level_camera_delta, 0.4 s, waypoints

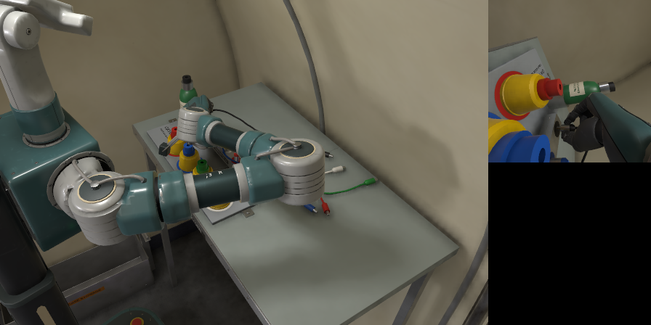R -101 732 970, 42 76 50, -51 -26 82, 0, tips 14 37 125, 17 60 127, 6 45 63, -10 43 57, -20 38 54. Base. Camera 794, 0 67 74, 100 0 0

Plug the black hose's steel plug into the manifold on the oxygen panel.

R499508500500500500499t503516494i502481493r500499499l501500500 B500500500
